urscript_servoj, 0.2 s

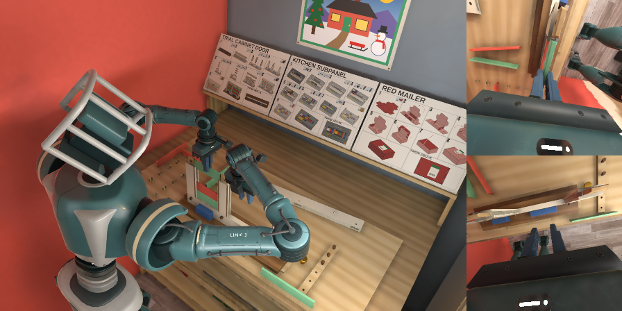R joints 101 59 -86 126 90 -93 -115, 401 -218 287, 24 0 -97, 3 -100 1, 24. L joints 93 14 -82 87 93 -99 -16, 456 5 263, -1 0 -100, -100 -1 1, 7. Torso joints 432. Base. Camera -345 -742 1154, 63 49 -61, 63 -77 3
servoj([1.7653, 1.0339, -1.4926, 2.2038, 1.5698, -1.6167, -2.0068]) # right
rq_move(199) # right
servoj([1.6198, 0.2406, -1.4339, 1.5229, 1.6175, -1.7239, -0.2751]) # left
rq_move(240) # left
set_torso([0.432])
set_base([0.000, 0.000, 0.0000])

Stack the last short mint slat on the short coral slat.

servoj([1.6181, 0.2415, -1.4345, 1.5251, 1.6158, -1.7224, -0.2745]) # left
rq_move(255) # left
